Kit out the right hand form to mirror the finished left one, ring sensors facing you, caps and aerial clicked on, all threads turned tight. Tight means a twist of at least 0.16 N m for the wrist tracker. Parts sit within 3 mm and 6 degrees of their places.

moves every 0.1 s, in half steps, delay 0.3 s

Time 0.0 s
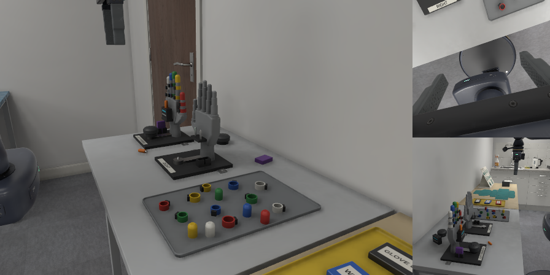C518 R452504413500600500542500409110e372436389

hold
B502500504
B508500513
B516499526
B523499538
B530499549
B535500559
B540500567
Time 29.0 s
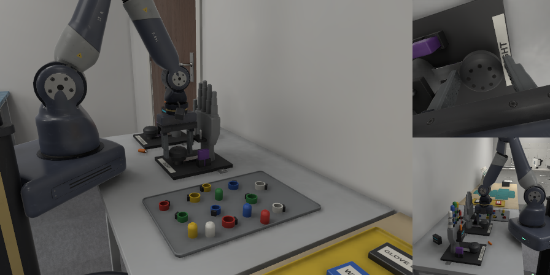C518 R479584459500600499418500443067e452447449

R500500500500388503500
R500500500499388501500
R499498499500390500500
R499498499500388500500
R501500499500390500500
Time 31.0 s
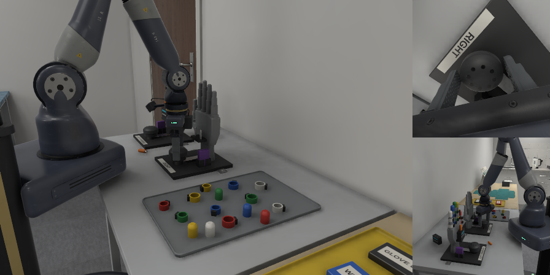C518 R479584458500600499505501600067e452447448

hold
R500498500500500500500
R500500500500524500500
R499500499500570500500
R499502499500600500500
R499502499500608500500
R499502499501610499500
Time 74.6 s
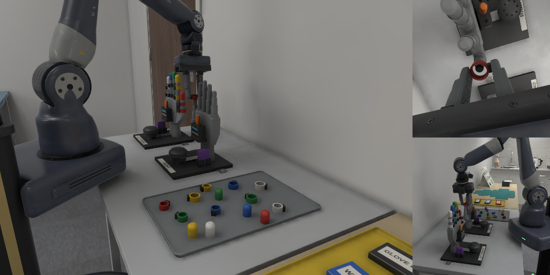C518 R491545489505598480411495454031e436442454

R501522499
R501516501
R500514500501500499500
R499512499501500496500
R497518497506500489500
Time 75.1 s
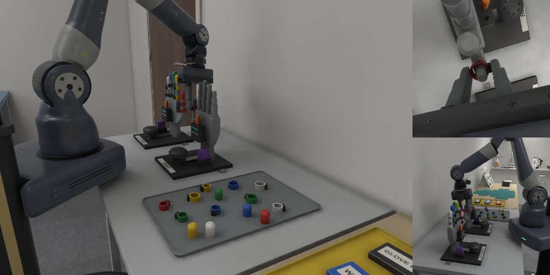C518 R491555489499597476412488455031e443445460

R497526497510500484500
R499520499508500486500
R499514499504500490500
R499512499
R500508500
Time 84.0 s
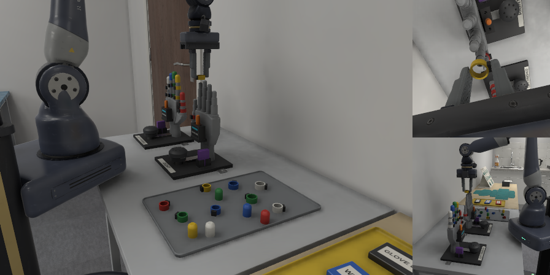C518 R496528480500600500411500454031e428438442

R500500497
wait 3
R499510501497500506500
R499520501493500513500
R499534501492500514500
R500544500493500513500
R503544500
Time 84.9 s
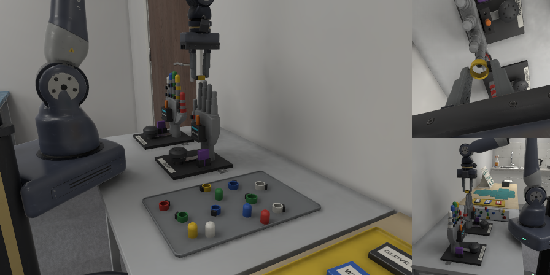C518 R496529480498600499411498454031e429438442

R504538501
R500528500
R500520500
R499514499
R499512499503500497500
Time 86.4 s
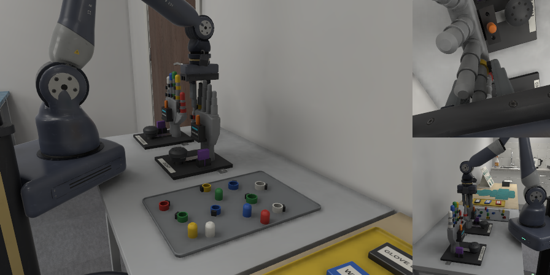C518 R495551480500600500411500454031e438441447

hold
hold
R499494499
R499476499
R500452500
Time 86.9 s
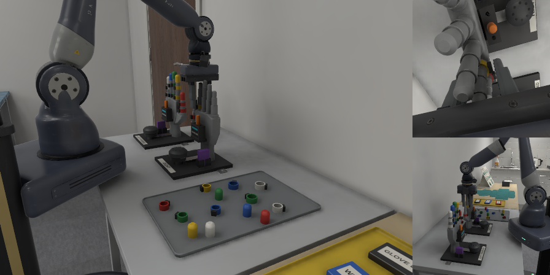C518 R496552480500600500411500454038e438441448

R500424500
R500406494
R510408473500494500500
R521424448500488500500
R531456424500482500500
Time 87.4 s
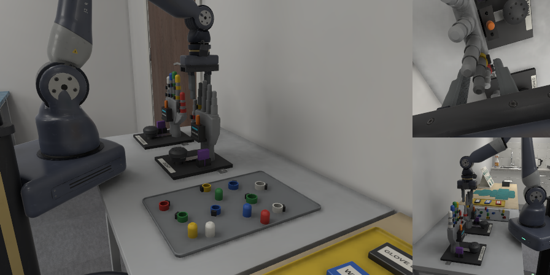C518 R495542480500600500411500454038e433439445

R537484409500478500503
R538514402499476501500
R537534407499472501500
R535552411499470499500
R532560416499470499500
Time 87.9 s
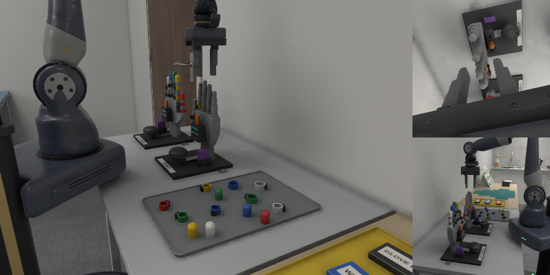C518 R502526465501600501418501443041e428437438

R530568425499468499500
R528576429499466499500
R525584435499468499500
R521586442499470499500
R518590450500470500500
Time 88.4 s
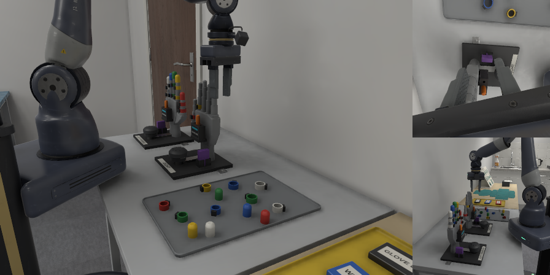C518 R511539442500600500436500423041e438440435

R515596456500472500500
R513598465499474499500
R510598473499478499500
R506580483499484499500
R501558493499490499500
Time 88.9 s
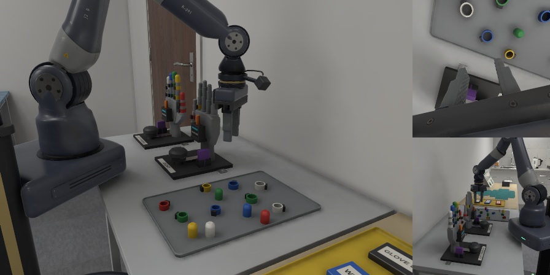C518 R517563427500600501461501408041e456447430

R499534499499494499500
R500518500500498500500
hold
hold
hold
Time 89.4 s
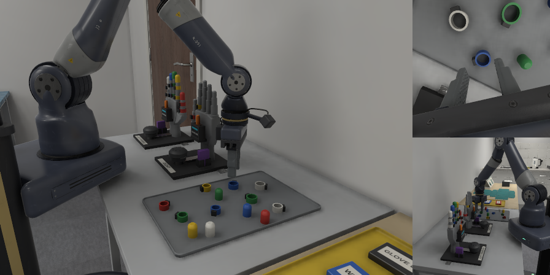C518 R518583422500600500474500403041e469456427

hold
hold
R499498501
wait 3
R497514500
R497528497500498500500
R499534499
R500530500
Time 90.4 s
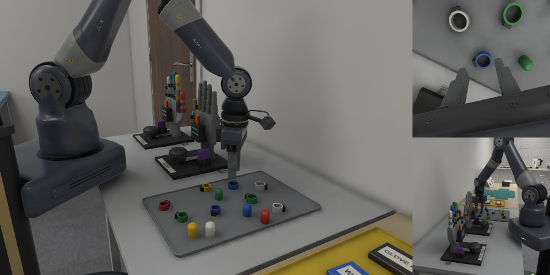C518 R518583423500600500474500403041e469456427

R500520500
R499508499500500500484
hold
R499500501
hold
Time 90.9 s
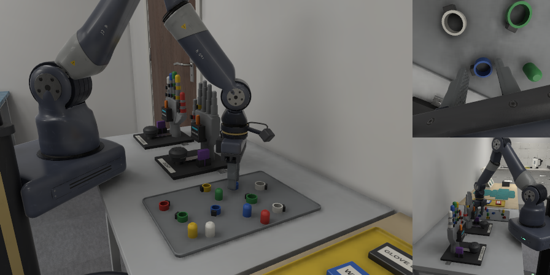C518 R518590422500600500475500403041e474461427

R499498501
R497486506500496500493
R493470513500490500504
R483446528500470500500
R473424544500448500500
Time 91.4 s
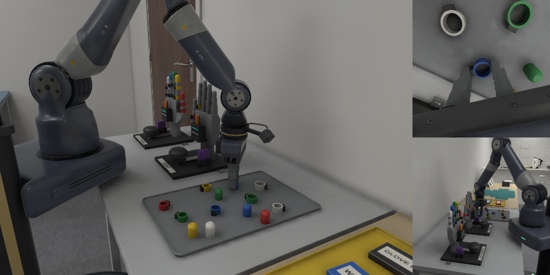C518 R518591422500600500475500403031e474461426

R469416545500436500500
R469420540500430500500
R470424535500426500500
R473430533500428500500
R477432531501428501500
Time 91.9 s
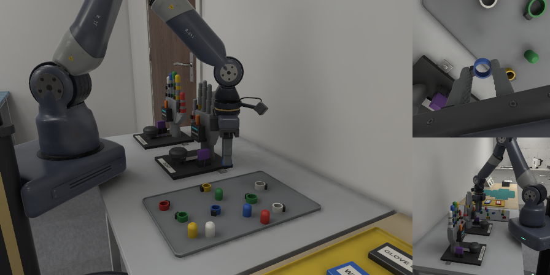C518 R513575430500600500510500400031e461450432

R477434531501428501500
R477436531500426500500
R477436531500426500500
R479436533500428500500
R480434534500428500500
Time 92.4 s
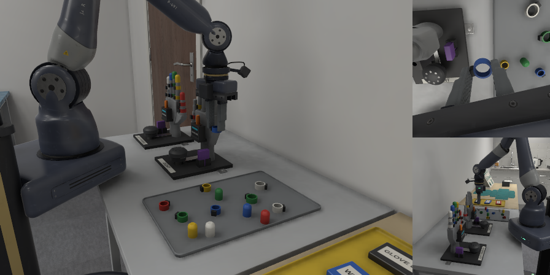C518 R506556439500600500571500429031e444441435

R480432540500426500500
R485432547500428500500
R490434561501428501500
R499442572501432501500
R510470564500450500500
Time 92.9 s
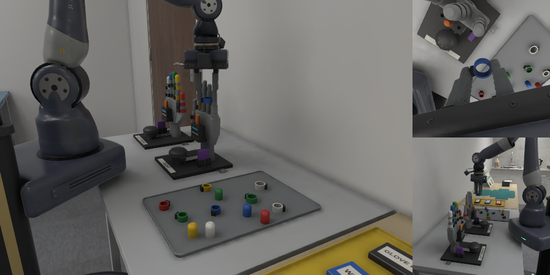C518 R500538449501600500600499491031e429437436

R517496548500466500500
R514506528501482501500
R509504514
R504502504
hold
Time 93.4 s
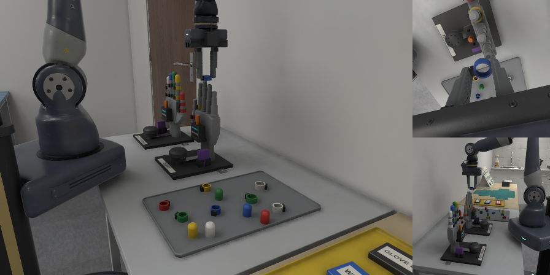C518 R501527465500600500590500543031e428437438

R500500500
hold
R499500499499498501500
R499508499494498506500
R501518499492498511500
R503534500492500514500
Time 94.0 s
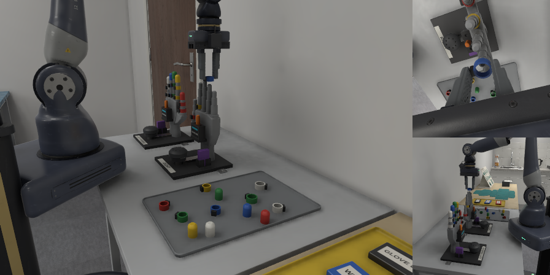C518 R502528467500600501589500545031e430438439

R500546500493500513500
R501546501
R503540500499500501500
R501528499
R500520500
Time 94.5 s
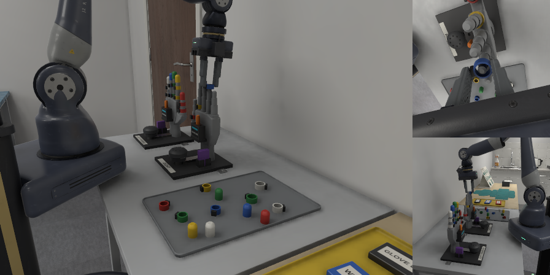C518 R503533467491599495588510546031e438440443

R497514500
R496510499501500496500
R496516499506500489500
R499520499510500484500
R499530499507500487500
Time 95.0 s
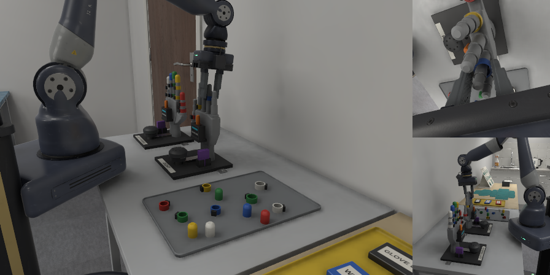C518 R503542467489599493588512546031e442441444

R499538499504500493500
R500530500501500496500
R500516500
hold
hold
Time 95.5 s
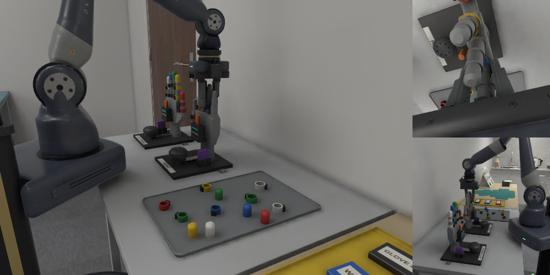C518 R502548466499600499588501547031e440441443

R499504501500500500510
R499504501500500500507
hold
hold
R499488499
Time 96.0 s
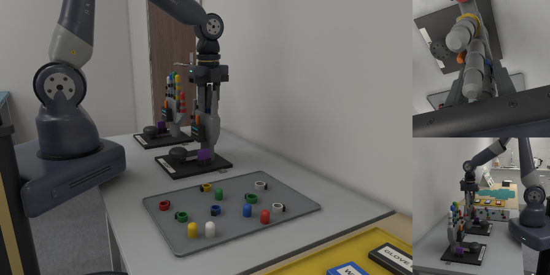C518 R502551466501600499589500547034e440441443

R499466499
R500436500
R500408500
R511412483
R531446455
R548494435
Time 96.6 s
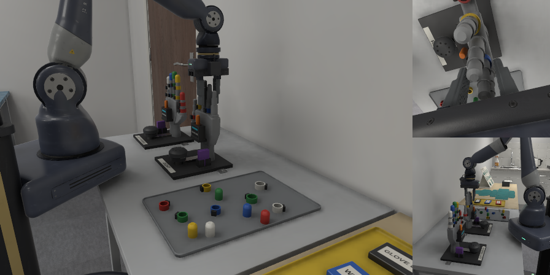C518 R502544466500600499589500547038e436440442

R554536426500502500500
R551566429500510500500
R548578435500524500500
R542576443500532500500
R537576449499538499500
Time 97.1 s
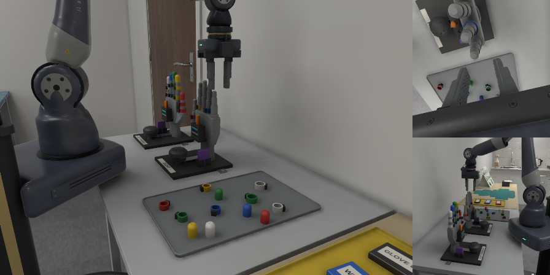C518 R511535455500600499589500546038e437440438

R532572453499538499503
R528566458500538500500
R528566460500538500500
R530566459499538499500
R531570455499538499500
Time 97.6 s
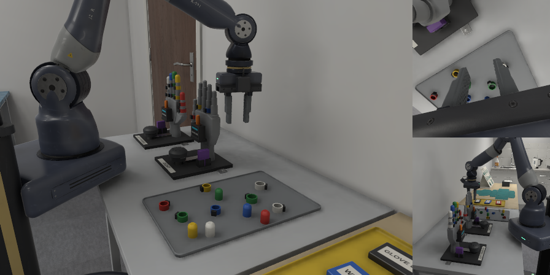C518 R522555439500600499598500519040e455447435

R534572452500538497500
R534570452501534499500
R528554460500524500500
R518532473499512499500
R510518484499506499500
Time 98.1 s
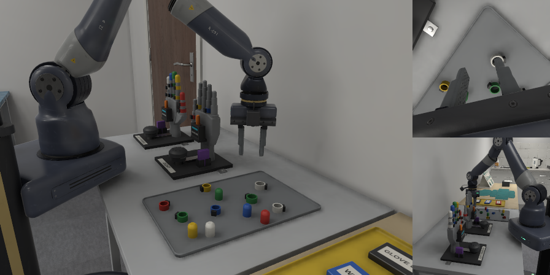C518 R531574428500600500599500483041e471457430

hold
hold
hold
R499514499
R499530499
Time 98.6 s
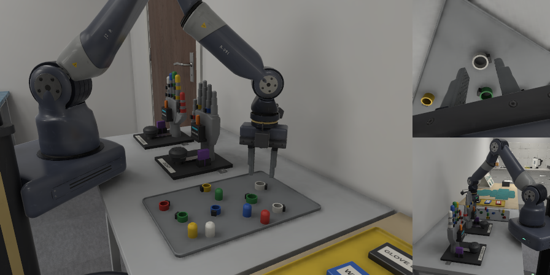C518 R536583421500600500596500471041e478464426

R499538499
R500534500
R500522500
R499508501500500500484
hold
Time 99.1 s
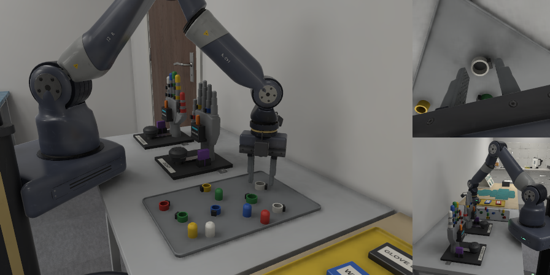C518 R536589421500600499596500471041e480467426

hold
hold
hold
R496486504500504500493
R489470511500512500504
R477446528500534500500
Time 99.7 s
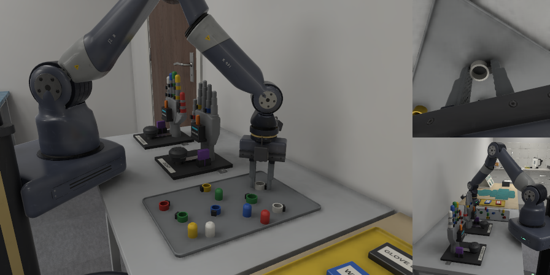C518 R536592421500600500596500471031e482469426

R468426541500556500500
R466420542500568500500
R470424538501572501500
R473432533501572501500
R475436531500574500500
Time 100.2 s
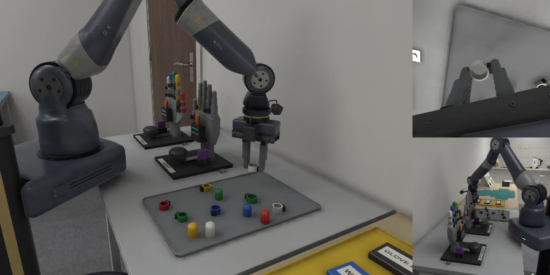C518 R532581426500600499586499449031e475461429

R476440530500574500500
R477438531501574501500
R476440530501574501500
R476440530500574500500
R476442530500574500500
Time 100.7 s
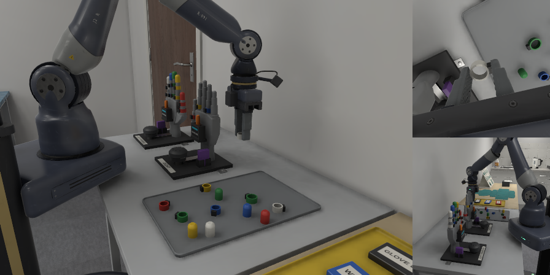C518 R524563435500600499533499406031e460450434

R476440533501576501500
R473440535501574501500
R470438538500572500500
R462438547500574500500
R458442554500572500500
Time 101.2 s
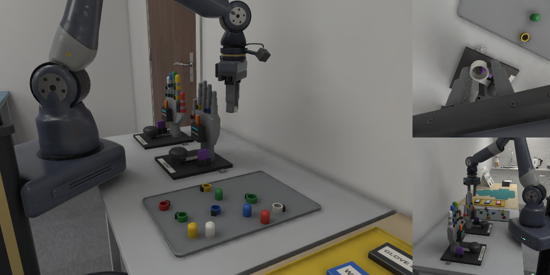C518 R517545445500600500458500409031e448443436

R461466551501556501500
R469492540501536501500
R482504524501520501500
R490504513500508500500
R496500504500502500500
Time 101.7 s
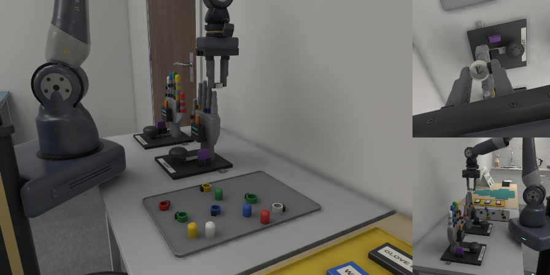C518 R508532456500600500416500446031e434439438

hold
R501500499
hold
hold
hold
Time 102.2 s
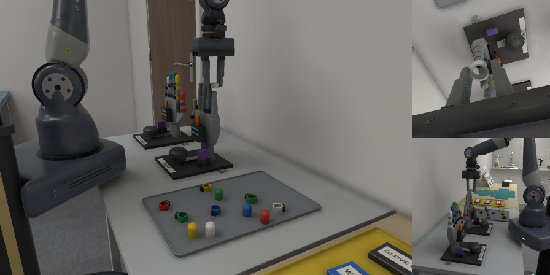C518 R505532460500600500411500454031e433438439

R500508500496500507500
R500518500493502513500
R501534501492502514500
R500542500494500511500
R501540501497498508500
R501532501
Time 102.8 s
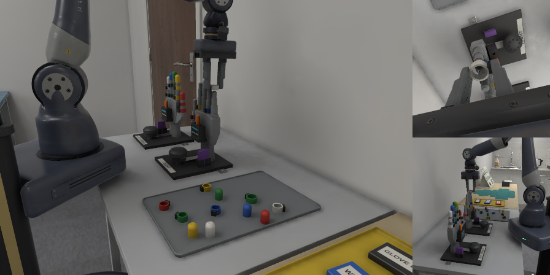C518 R506535460495600498411494454031e436439440

R501524501
R500518500
R499514499500500497500
R499512499501500496500
R497516497504500490500
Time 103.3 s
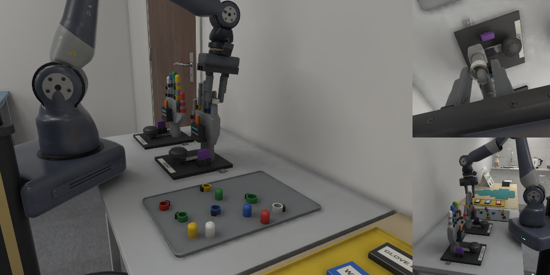C518 R506544460489599495412487454031e444442442

R499522499508500483500
R499522499508500486500
R499524499506502492500
R500518500
R500510500
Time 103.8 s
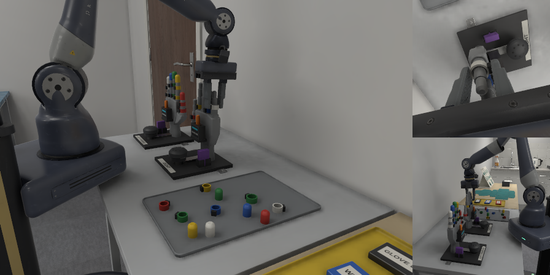C518 R506548460494600497412493454031e442441442

hold
hold
R497502500500500500510
R497502500500500500507
R500502500
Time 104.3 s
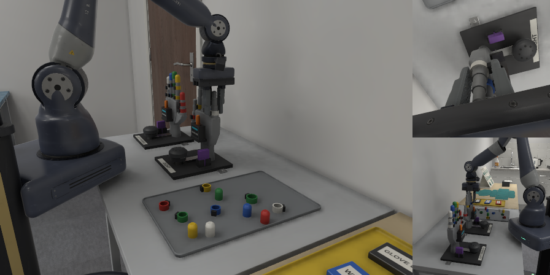C518 R506552460500600500411500454031e443442441

hold
R500486500
R499464499
R499438499
R500414497
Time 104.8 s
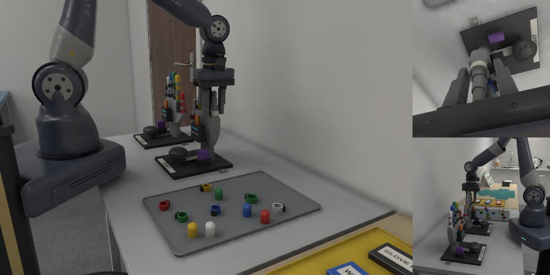C518 R506552460500600500411500454038e443442442

R508428477500508500500
R524474439500524500500
R534524415499540501500
R534552412499552501500
R530566416500560500500
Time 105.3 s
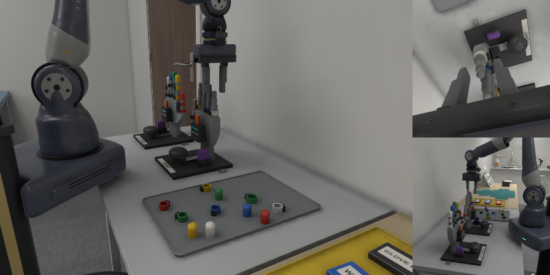C518 R507536456500600500409501459038e435439439

R528572421500566500500
R528574426499568499503
R527576428497570500500
R525578429497570500500
R525578432499566499500
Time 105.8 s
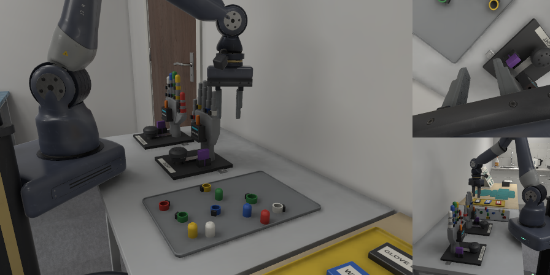C518 R516551434499600501401499511038e447443433

R527578431499562499500
R525576429500556500500
R522566438500546500500
R518550450499532499500
R511532466499518499500
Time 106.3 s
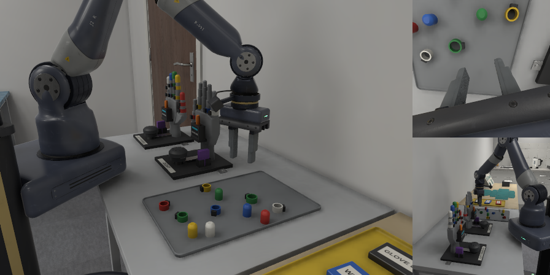C518 R523573415499600500426499567041e464453425

R507516482
R501506493499502499500
hold
R499498501
hold
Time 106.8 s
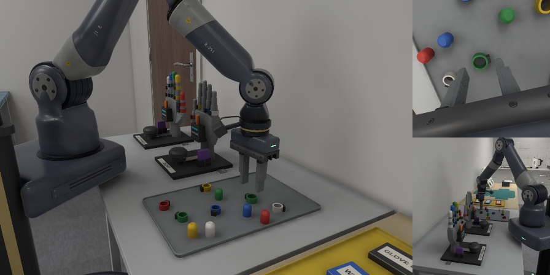C518 R527583405499600500442500581041e473461418

hold
R499512501
R500526503
R500534503
R499532501
R499520501
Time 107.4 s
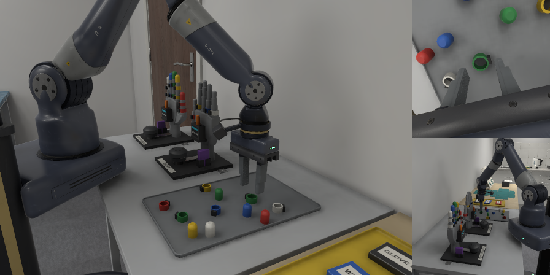C518 R527585405500600500442500581041e474462418

R499508501500500500484
hold
hold
hold
R499496501
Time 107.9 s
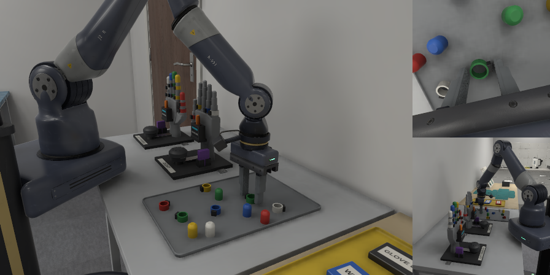C518 R527591405500600500442500581035e477466417

R497484506500498500493
R493470513500496500504
R485446533500486500500
R479426552500474500500
R475414562500464500500
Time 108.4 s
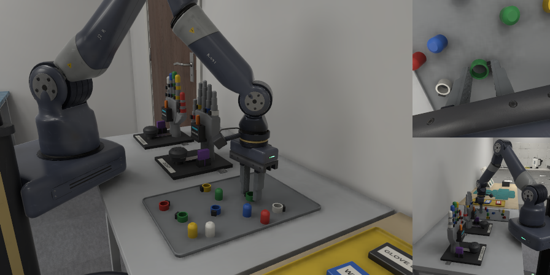C518 R527588406500600500441500581031e477465417

R473414564500460500500
R473416561501456501500
R475418562501452501500
R473418564501450501500
R472420565501450501500
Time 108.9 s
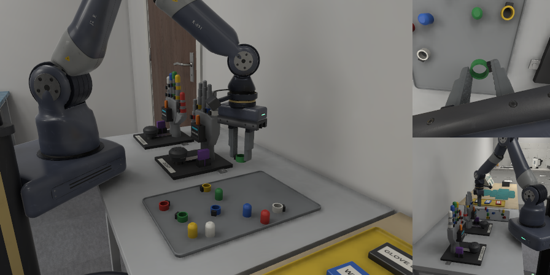C518 R522570419500600499423501564031e463452426

R472420568500448500500
R473424567500448500500
R470424569501448501500
R472426571501450501500
R469430576500452500500
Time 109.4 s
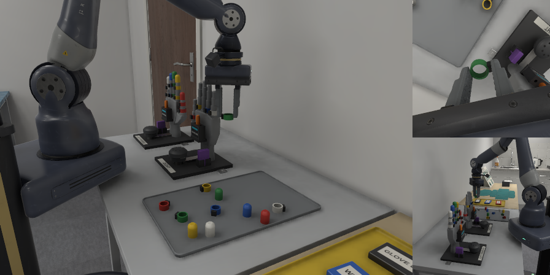C518 R514548436500600499402500522031e445442434

R468438578500456500500
R465448584501458501500
R463462588501464501500
R469484576501474501500
R479502552501484501500
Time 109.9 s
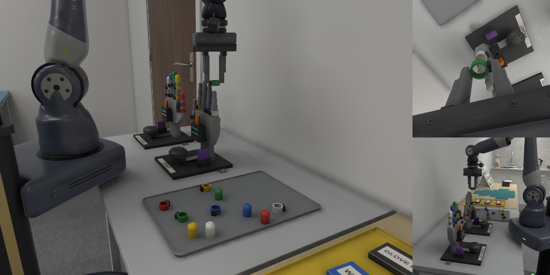C518 R506529456500600499403500475031e431438437

R487508530501492501500
R494506514501496499500
hold
R500500500500500500500
hold
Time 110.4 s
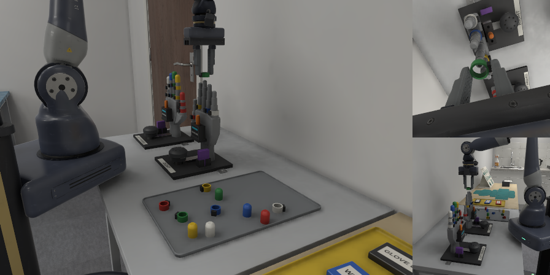C518 R499525473500600500411500454031e428437440

hold
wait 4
R501508499497500506500
R501518499494498514500
R501534499493498516500
R501544499493500513500
